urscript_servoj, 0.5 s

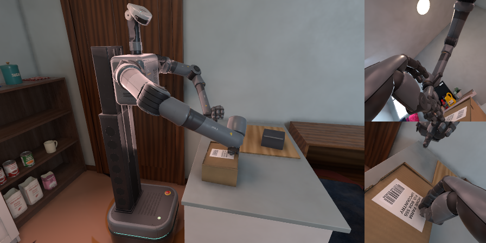R joints 59 65 -86 75 -39 48 88, 561 -188 106, 2 7 -100, 12 99 7, 0, tips 16 43 122, 24 52 125, 6 50 124, -13 51 121. L joints 62 52 -105 94 42 61 18, 483 -26 198, 5 -91 -40, 4 40 -91, 50, tips 16 -14 123, 27 -80 125, 6 -80 124, -16 -80 121. Torso joints 654. Base. Camera 476 -1034 597, -16 91 -37, 99 17 -1
servoj([1.0283, 1.1271, -1.5026, 1.3147, -0.6797, 0.8359, 1.5339]) # right
rq_move(255) # right
set_thumb([0.016, 0.043, 0.122]) # right
set_index([0.024, 0.052, 0.125]) # right
set_middle([0.006, 0.050, 0.124]) # right
set_ring([-0.013, 0.051, 0.121]) # right
servoj([1.0775, 0.9151, -1.8244, 1.6470, 0.7351, 1.0571, 0.3068]) # left
rq_move(123) # left
set_thumb([0.016, -0.014, 0.123]) # left
set_index([0.027, -0.080, 0.125]) # left
set_middle([0.006, -0.080, 0.124]) # left
set_ring([-0.016, -0.080, 0.121]) # left
set_torso([0.654])
set_base([0.000, 0.000, 0.0000])

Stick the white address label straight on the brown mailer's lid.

servoj([1.0543, 1.2638, -1.4800, 1.4311, -0.6834, 0.8809, 1.5675]) # right
rq_move(252) # right
set_thumb([0.017, 0.033, 0.122]) # right
set_index([0.025, 0.062, 0.124]) # right
set_middle([0.006, 0.068, 0.126]) # right
set_ring([-0.014, 0.062, 0.122]) # right
servoj([1.0776, 0.9154, -1.8240, 1.6491, 0.7354, 1.0551, 0.3058]) # left
rq_move(122) # left
set_thumb([0.016, -0.013, 0.123]) # left
set_index([0.026, -0.080, 0.125]) # left
